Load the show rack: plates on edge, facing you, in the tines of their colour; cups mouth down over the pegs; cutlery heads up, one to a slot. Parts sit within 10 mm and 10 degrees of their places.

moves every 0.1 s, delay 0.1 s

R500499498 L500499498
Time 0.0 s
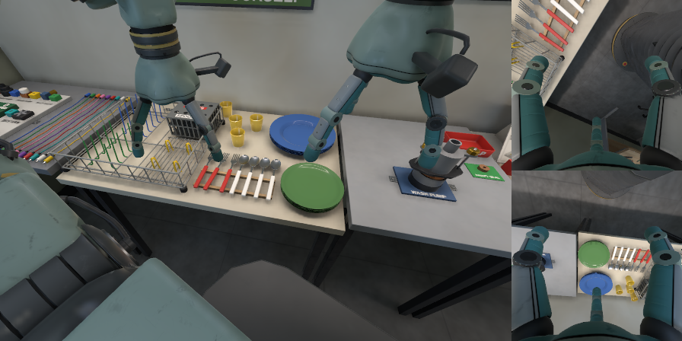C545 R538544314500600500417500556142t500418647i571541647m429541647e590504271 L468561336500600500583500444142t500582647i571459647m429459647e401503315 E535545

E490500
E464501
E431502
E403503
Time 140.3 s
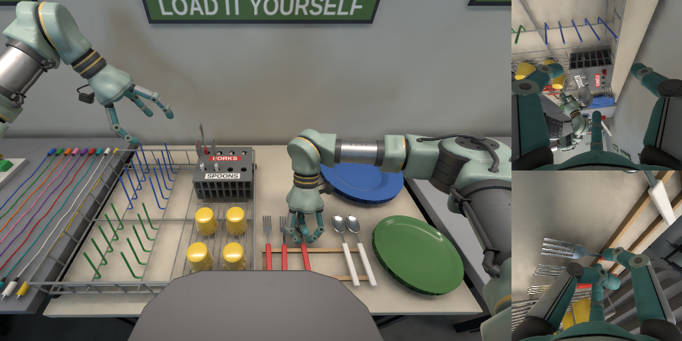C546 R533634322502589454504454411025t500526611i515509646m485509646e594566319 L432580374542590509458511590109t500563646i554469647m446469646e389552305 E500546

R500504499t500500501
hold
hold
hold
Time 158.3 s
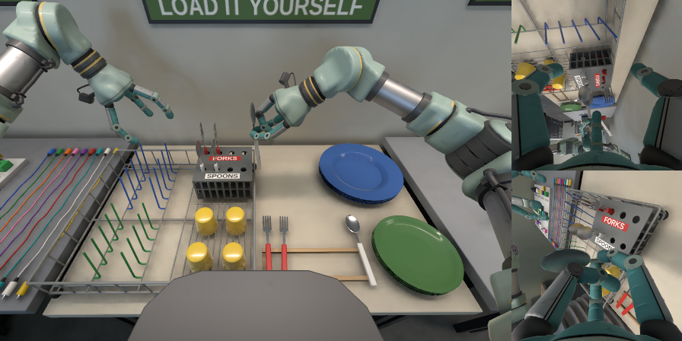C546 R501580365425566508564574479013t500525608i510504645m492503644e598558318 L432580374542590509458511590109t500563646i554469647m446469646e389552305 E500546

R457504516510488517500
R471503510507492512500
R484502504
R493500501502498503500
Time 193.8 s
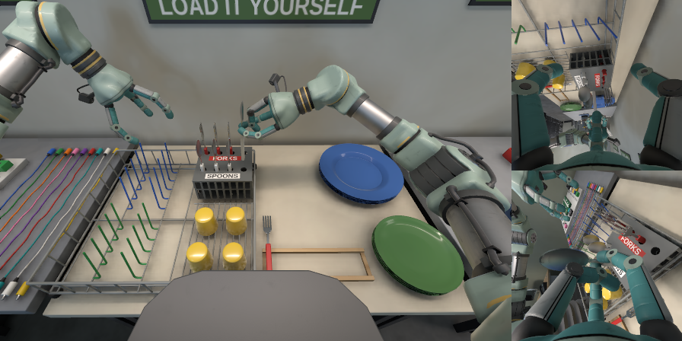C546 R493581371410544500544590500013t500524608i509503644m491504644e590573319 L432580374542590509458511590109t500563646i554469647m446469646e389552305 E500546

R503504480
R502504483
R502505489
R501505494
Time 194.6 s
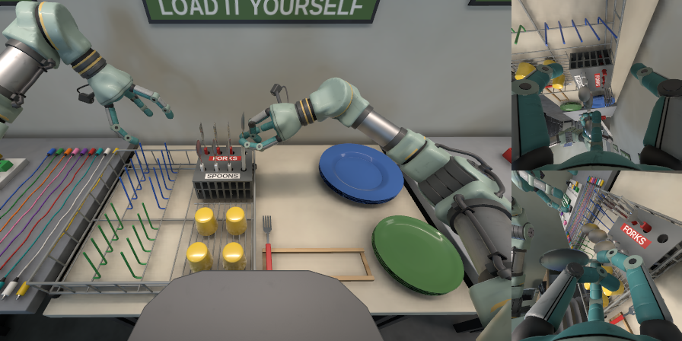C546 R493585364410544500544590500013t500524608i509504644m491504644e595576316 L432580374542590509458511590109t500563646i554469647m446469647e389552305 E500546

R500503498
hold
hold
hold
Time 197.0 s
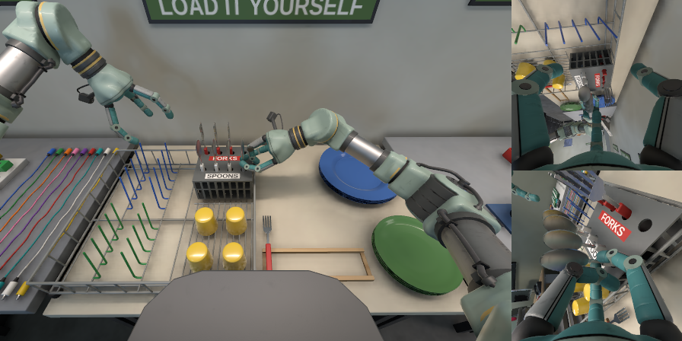C546 R492605365412547499547588498013t500524608i509504644m491504644e592586314 L432580374542590509458511590109t500563646i554469647m446469646e389552305 E500546

Rt500501500i504502500m496502500
Rt500501499
Rt500500498
Ri503502500m497502500
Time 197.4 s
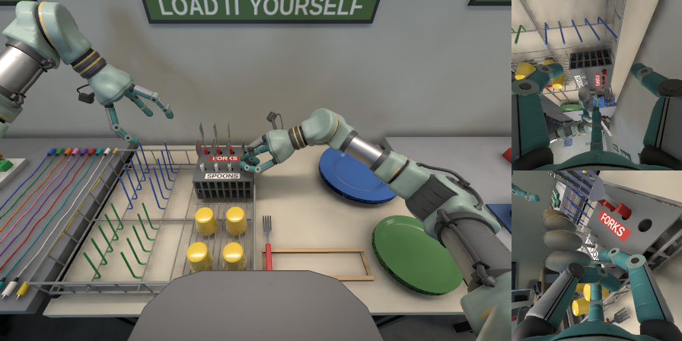C546 R492605365412547499547588498018t500525608i512505644m488505644e592586314 L432580374542590509458511590109t500563646i554469647m446469646e389552305 E500546

Ri504503501m496503501
R501499499t500500498i503503502m497503502
Rt500500499i501502502m499502502
hold
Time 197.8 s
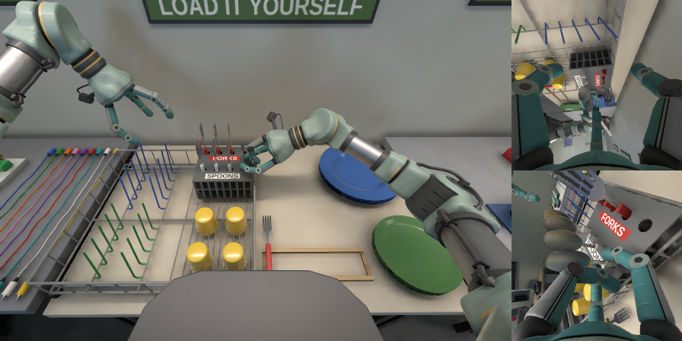C546 R493605365412547499547588498024t500525605i515508645m484508646e592586314 L432580374542590509458511590109t500563646i554469647m446469647e389552305 E500546

Rt500500501
hold
Rt500501502
Rt500501502
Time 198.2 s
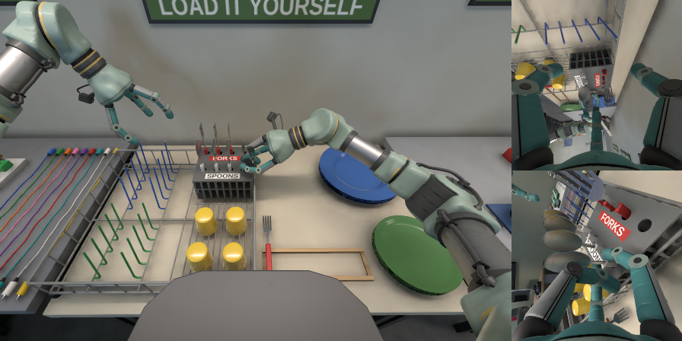C546 R493605365412547499547588498024t500525606i515509646m485509646e592586314 L432580374542590509458511590109t500563646i554469647m446469646e389552305 E500546

Rt500501502
Rt500500503
Rt500500503
hold
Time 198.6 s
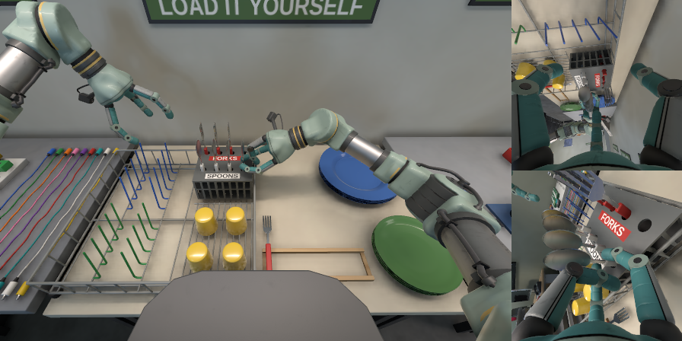C546 R493605365412547499547588498024t500526610i515508646m485508646e592586314 L432580374542590509458511590109t500563646i554469647m446469647e389552305 E500546

hold
Rt500500499
hold
hold
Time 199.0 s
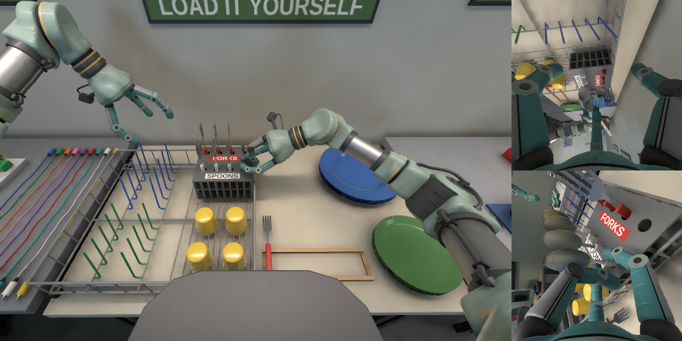C546 R493605365412547499547588498024t500526610i515508646m485508646e592586314 L432580374542590509458511590109t500563646i554469647m446469646e389552305 E500546

Rt500500501
hold
hold
hold
Rt500500499
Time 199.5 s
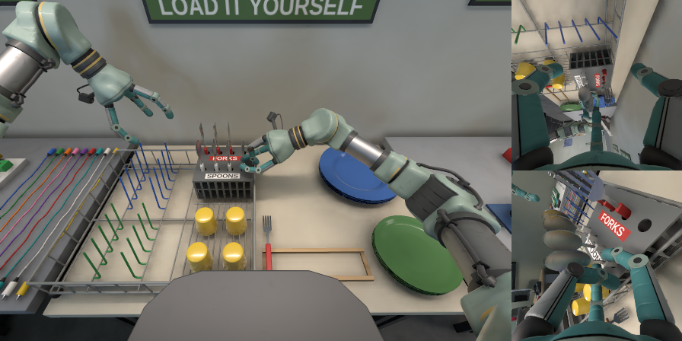C546 R493605365412547499547588498024t500525611i515508646m485508646e592586314 L432580374542590509458511590109t500563646i554469647m446469646e389552305 E500546

hold
hold
Rt500500501
hold
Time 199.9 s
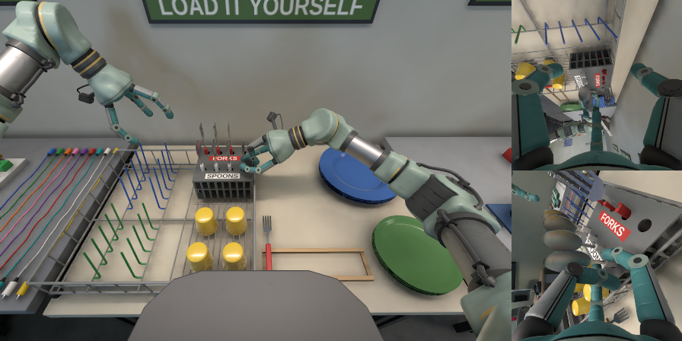C546 R493605365412547499547588498024t500526610i515508646m485508646e592586314 L432580374542590509458511590109t500563646i554469647m446469647e389552305 E500546

hold
hold
Rt500500499
hold
hold
Rt500500501
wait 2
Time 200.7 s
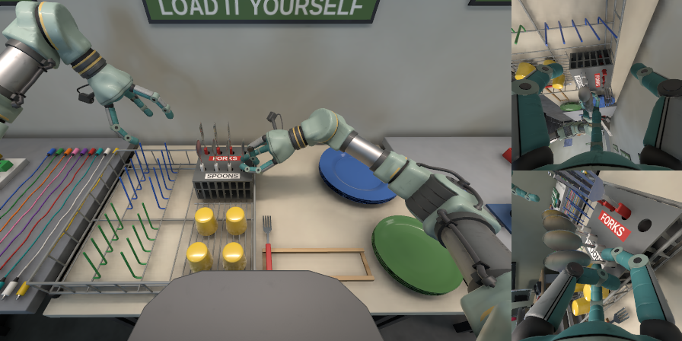C546 R493605365412547499547588498024t500526611i515508646m485508646e592586314 L432580374542590509458511590109t500563646i554469647m446469646e389552305 E500546

hold
Rt500500499
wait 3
R515492496496503500500
R529487492490508500500
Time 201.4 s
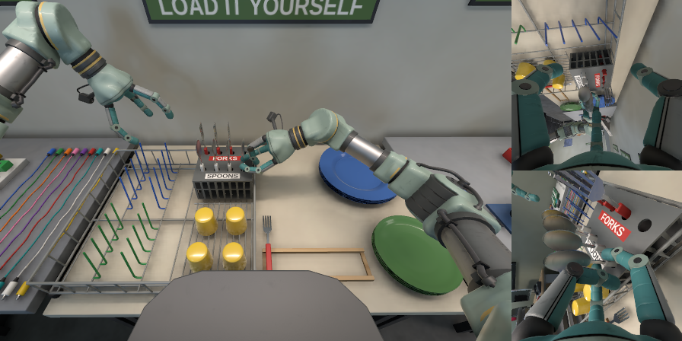C546 R493605365412547499547588498024t500526610i515508646m485508646e592586314 L432580374542590509458511590109t500563646i554469647m446469646e389552305 E500546

R535488485481514501500
R532495478473520501500
R524502473467523501500t500500499
R519505471465524501500t500499500
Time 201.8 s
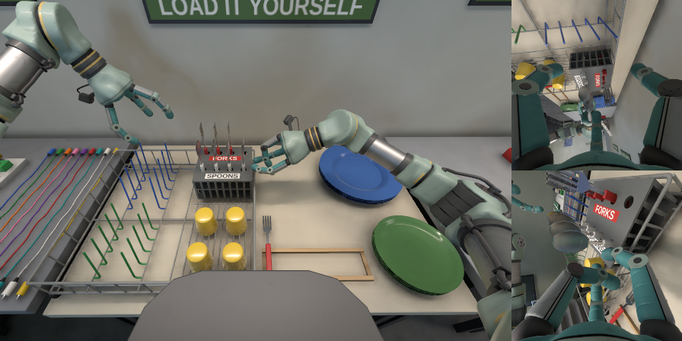C546 R502603361412547504544585472024t500526610i515508646m485509646e601585309 L432579374542590509458511590109t500563646i554469647m446469646e389552305 E500546

R515507470464525501500t500500501
R513508471463525500500
R511509471463525500500
R509510472463525500500
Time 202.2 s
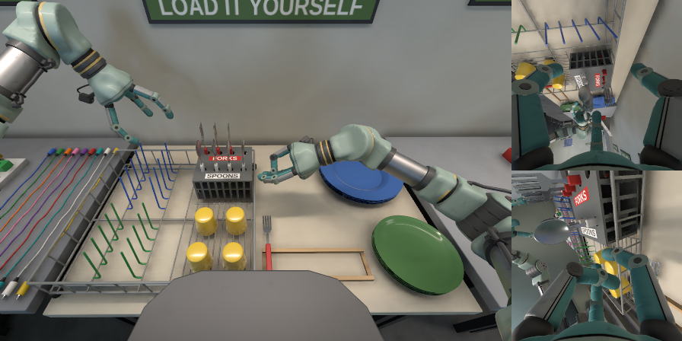C546 R508605352413549509530566431024t500526611i515509646m485509646e611586302 L432580374542590509458511590109t500563646i554469647m446469647e389552305 E500546

R508510472463525500500t500500499
R507510472463525500500
R507511472463525500500
R505511472464525500500t500500501
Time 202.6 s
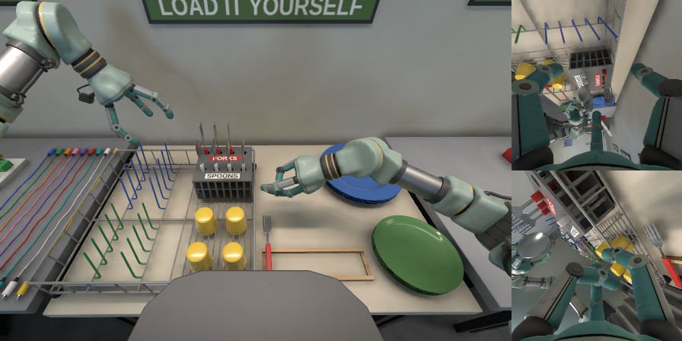C546 R510609344416554512507531405024t500526610i515509646m485509646e616586297 L432580374542590509458511590109t500563646i554469647m446469646e389552305 E500546

R505512473464525499500
R504512473464525499500
R503512473464526499500
R502512473464526499500t500500499
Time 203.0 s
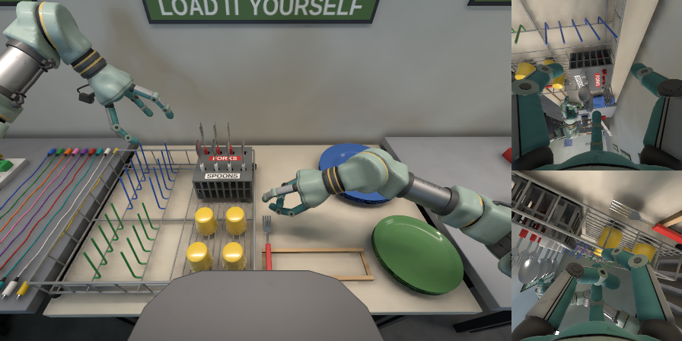C546 R512614335420559512480492402024t500526611i515509646m485509646e619587294 L432580374542590509458511590109t500563646i554469647m446469646e389552306 E500546

R501513473464526499500
R501513473464526498500e499507496
R500514473464526498500t500500501
R499515472464526498500
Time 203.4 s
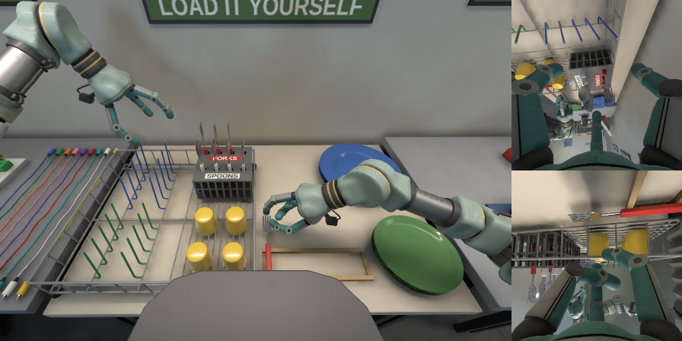C546 R513618327425565509453457423024t500526610i515509646m485509646e620590291 L432580374542590509458511590109t500563646i554469647m446469647e389552306 E500546

R498517472464527499500
R497517472465527499500
R496519474465527499500t500500499
R494522476466525499500
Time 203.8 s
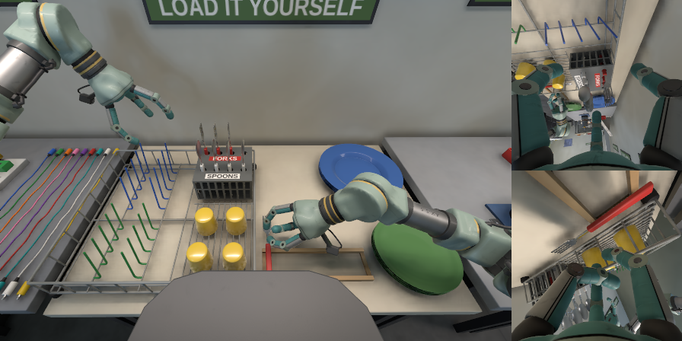C546 R512625318428569505435434462024t500526611i515509646m485509646e619594289 L432580374542590509458511590109t500563646i554469647m446469646e389553306 E500546

R492526483473520499500
R490529489482513499500
R492527495491507500500
R494522497496503500500e493511497
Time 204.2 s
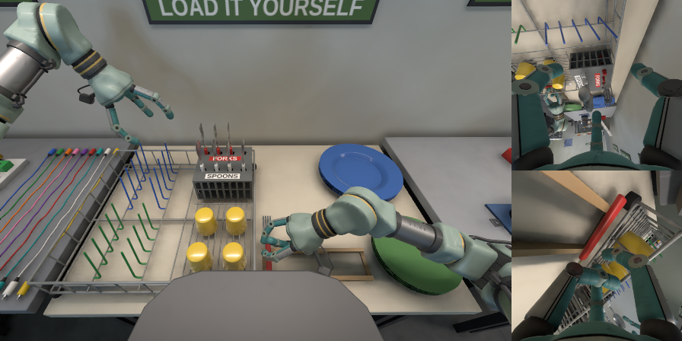C546 R509633313429571500430429496024t500526610i515509646m485509646e616602286 L432580374542590509458511590109t500563646i554469647m446469646e389553306 E500546

hold
R500506499
R505501499t500500499
R511500499t500499500
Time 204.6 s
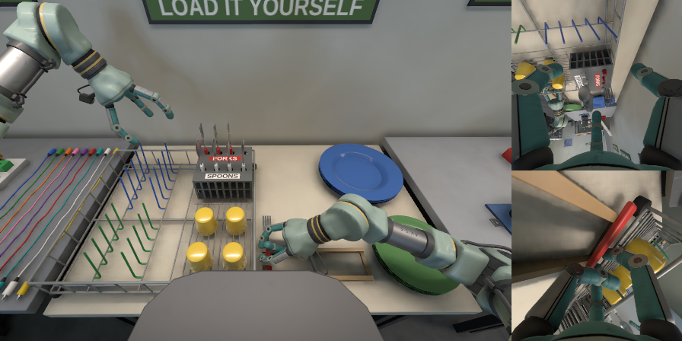C546 R508638313429570499430429499024t500526610i515509646m485509646e614605285 L432580374542590509458511590109t500563646i554469647m446469646e389553306 E500546

R517499499t500500501
R520499499
R519499499
R516498500
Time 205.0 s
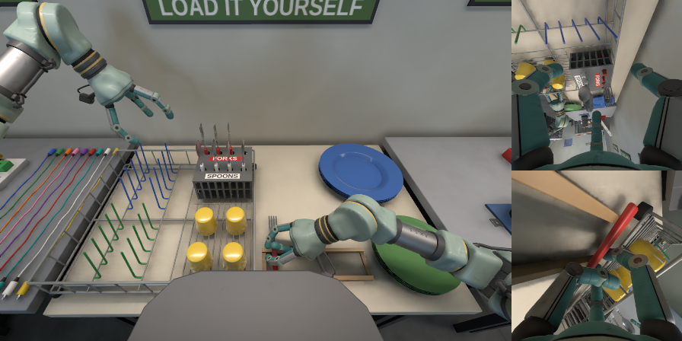C546 R514638312429571499429429499024t500526611i515509646m485509646e617603283 L432580374542590509458511590109t500563646i554469647m446469646e389553306 E500546

R510496500t500500499
R505492500500499500500
R501485500501493499500
R500478501503485498500t500500501
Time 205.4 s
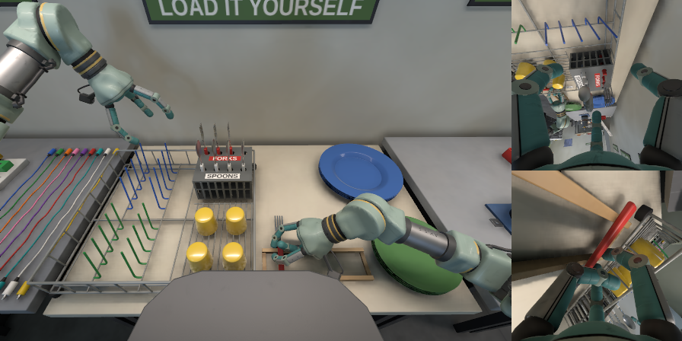C546 R517637313429570499430429499024t500526610i515509646m485509646e620601281 L432580374542590509458511590109t500563646i554469647m446469646e389553306 E500546

R500477504505474497500
R500480506506466496500
R500484507507460496500
R500486508508458496500t500500499
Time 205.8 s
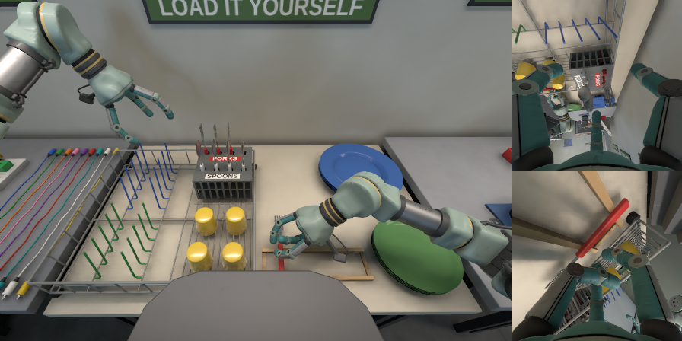C546 R517631314434573483431432475024t500526611i515509646m485509646e618595289 L432580374542590509458511590109t500563646i554469647m446469646e389553306 E500546

R500488509508457495500
R500489509508457494500
R499490510508457493500t500500501
R499491511508457492500
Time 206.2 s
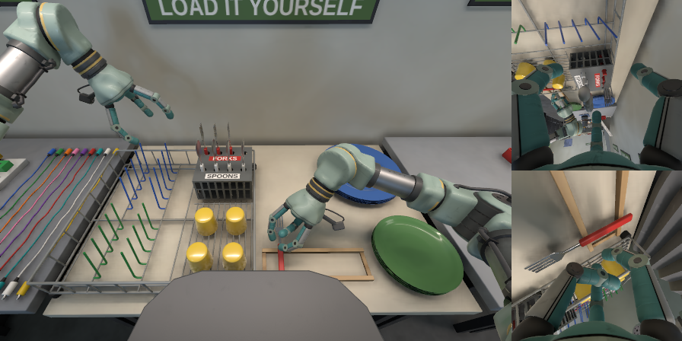C546 R517628316449578464445438444024t500526610i515509646m485509646e609586303 L432580374542590509458511590109t500563646i554469647m446469647e389552305 E500546

R499492511508457492500
R499493511508457491500
R499496511508458491500t500500499
R499499511507461492500
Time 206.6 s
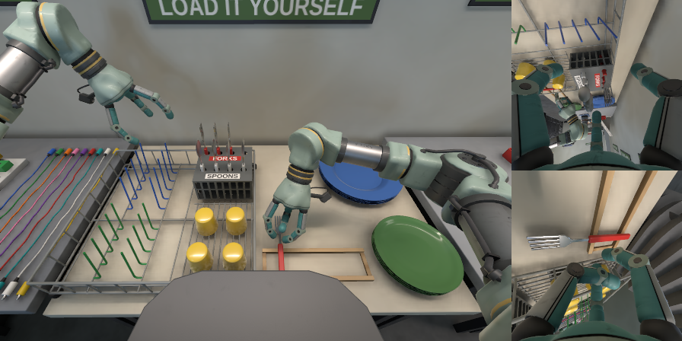C546 R518626319476585453474448419024t500526612i515509646m485509646e595574316 L432580374542590509458511590109t500563646i554469647m446469647e389552305 E500546

R500500508505472494500
R500500504503484497500
hold
hold
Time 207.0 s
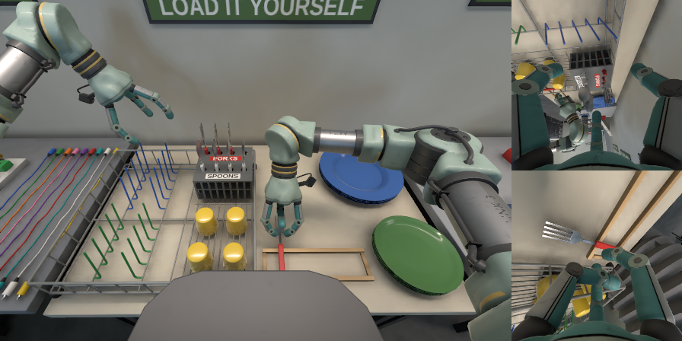C546 R518626322499589454500454411025t500526611i515509646m485509646e584564323 L432580374542590509458511590109t500563646i554469647m446469646e390552305 E500546

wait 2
Rt500500499
Rt500499500
Rt500500501
Rt500500501
R501505498
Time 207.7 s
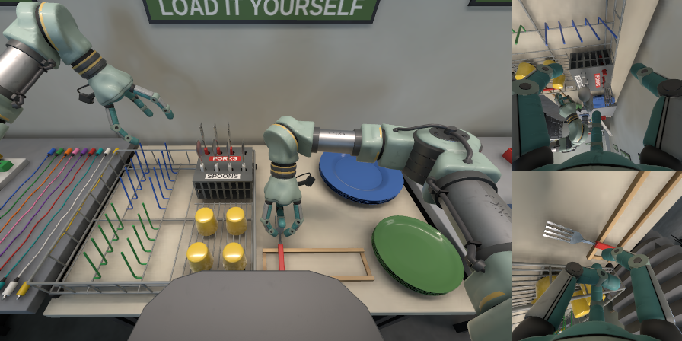C546 R518626322500589455502455411024t500525610i515509646m485509646e583564323 L432580374542590509458511590109t500563646i554469647m446469646e389552305 E500546

R502515497500501500500
R502523497t500500499
R502527497500502500500
R501525498
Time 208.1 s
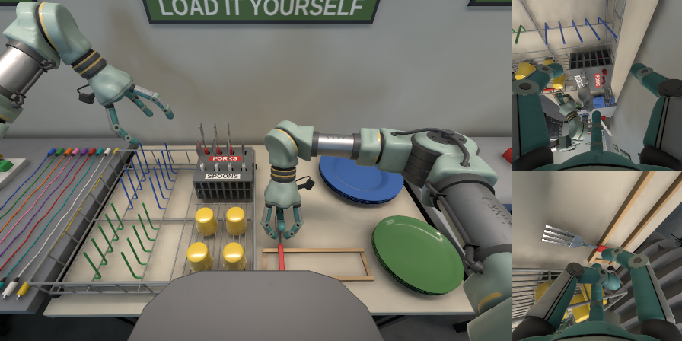C546 R518630322500589455501455411024t500526611i515509646m485509646e583566323 L432580374542590509458511590109t500563646i554469647m446469646e389553305 E500546

R501520498t500500501
R501513499500500500500
hold
hold
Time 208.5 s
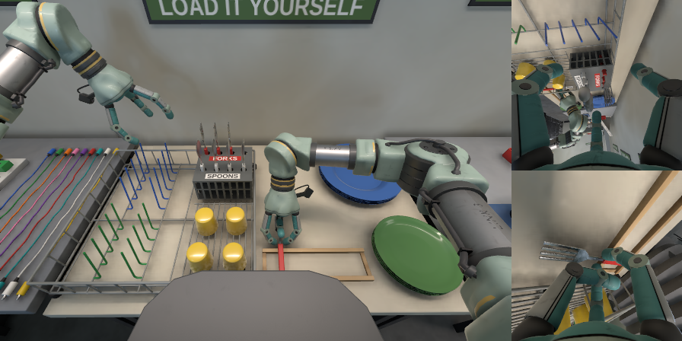C546 R518637322499589455500455411024t500526611i515509646m485509646e582571322 L432580374542590509458511590109t500563646i554469647m446469646e389553305 E500546

Rt500500499
hold
hold
Rt500500501i496498501m504498501
Ri494496498m507496498
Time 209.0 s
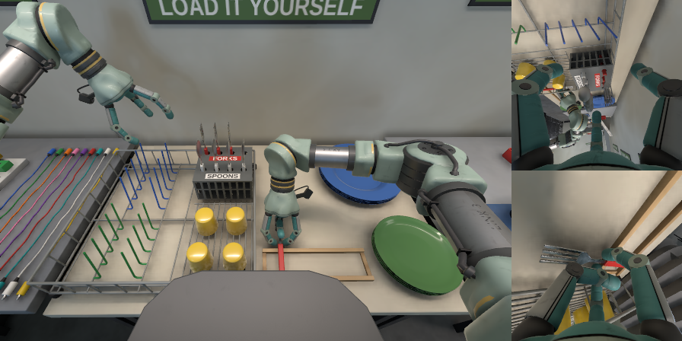C546 R518638322499589455500455411024t500526610i515509646m485509647e582571322 L432580374542590509458511590109t500563646i554469647m446469646e389552305 E500546

Ri493496497m508496497
Ri492495496m508496496
Rt500500499i493496496m508496495
Ri492497496
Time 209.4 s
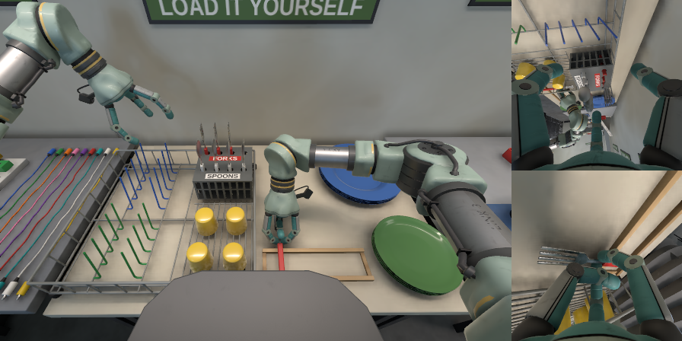C546 R518638322499589455500455411015t500526611i510505645m491505645e582571322 L432580374542590509458511590109t500563646i554469647m446469647e389552305 E500546

Rt500500498m508498496
Rt500499499m507499497
hold
Rt500499499
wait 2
R500495499501499500500
R500489501502498501500
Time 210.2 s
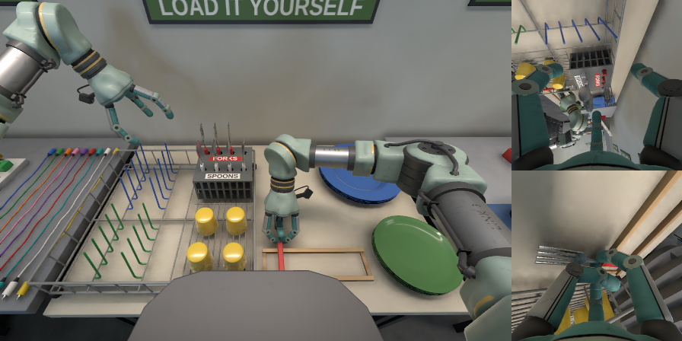C546 R518638322499589455500455411013t500525609i509503644m491503644e582571322 L432580374542590509458511590109t500563646i554469647m446469646e389552305 E500546

R499478505505495504500
R499467510509492506500
R498456516514487509500
R496448522519482511500
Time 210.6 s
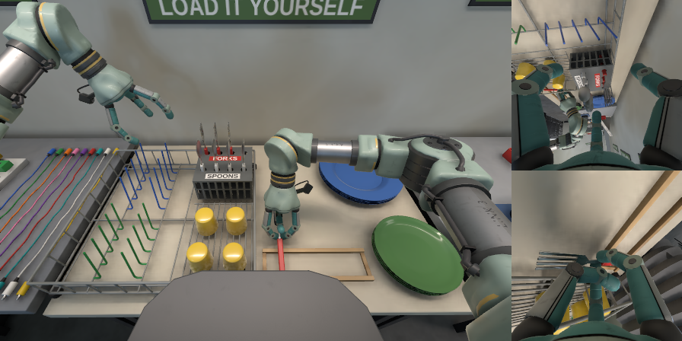C546 R518633323499591459506459409013t500524609i509503644m491503644e583568322 L432580374542590509458511590109t500563646i554469647m446469646e389553305 E500546

R495445528523477512500
R494446532526473512500
R494449534527471511500
R494452535527470512500
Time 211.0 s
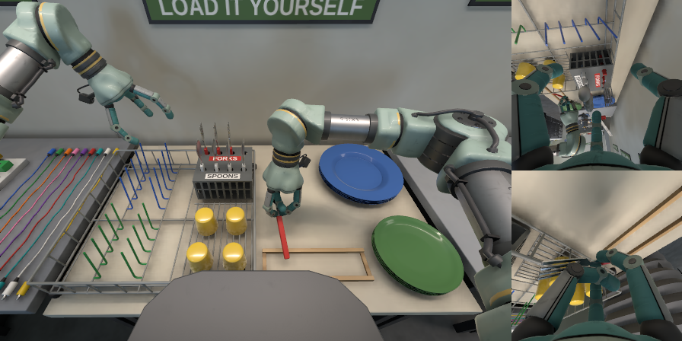C546 R516617333494598480531483406013t500525608i509503644m491503644e586555323 L432580374542590509458511590109t500563646i554469647m446469646e389552305 E500546

R494456536526469513500
R493458537524469514500
R492459538522469517500
R492460539520470520500
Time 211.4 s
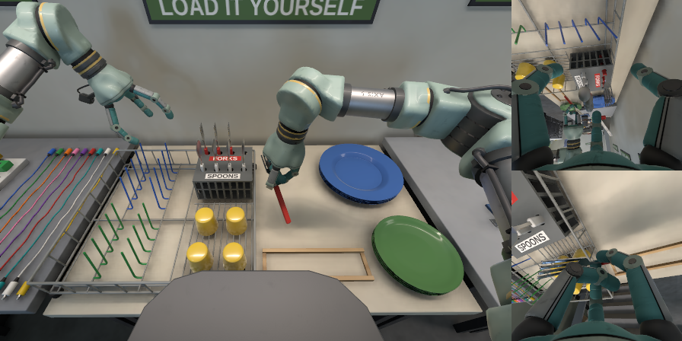C546 R513602345482598505561515422013t500525608i509503644m491503644e591545321 L432580374542590509458511590109t500563646i554469647m446469646e389553305 E500546

R491462541517471524500
R489465542515472527500
R487467543514474530500
R484471542514475532500
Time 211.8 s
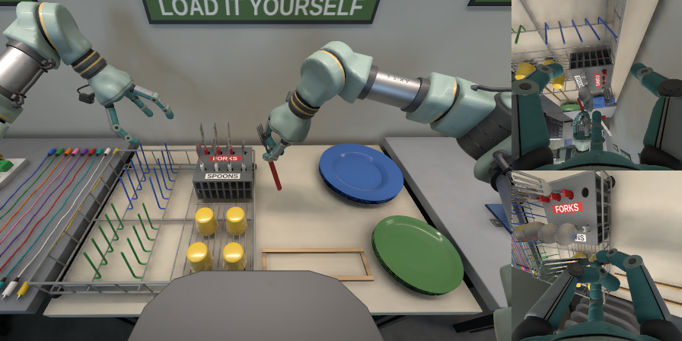C546 R508590359455589513575545451013t500524609i509503644m491503644e597547319 L432580374542590509458511590109t500563646i554469647m446469646e389553305 E500546

R480476541514477532500
R476483537514478531500
R474491531514480527500
R476498524513483523500
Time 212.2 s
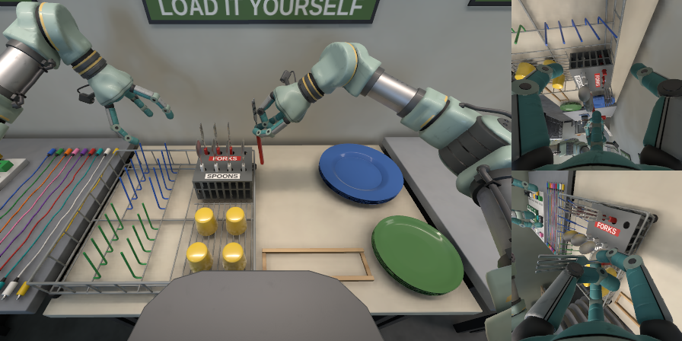C546 R501581372425566508563574479013t500525608i509503644m491503644e594558319 L432580374542590509458511590109t500563646i554469647m446469646e389553305 E500546

R481502516511488517500
R486503509508492512500
hold
R497500500503498503500
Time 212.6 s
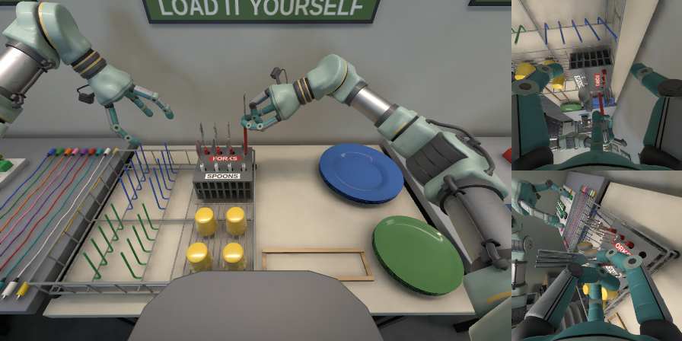C546 R494581378413549502549587496013t500524609i509503644m491503644e586567321 L432580374542590509458511590109t500563646i554469647m446469647e389552305 E500546

hold
hold
hold
R501500500
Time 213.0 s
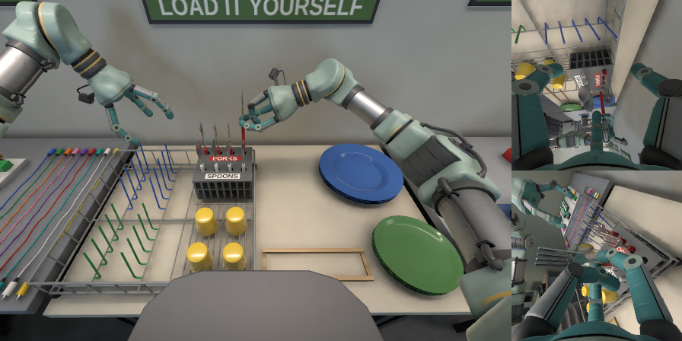C546 R493581379411545501545589500013t500525608i509503644m491503644e585569322 L432580374542590509458511590109t500563646i554469647m446469646e389552305 E500546

R501502503
R501504506
R501506509
R501507509
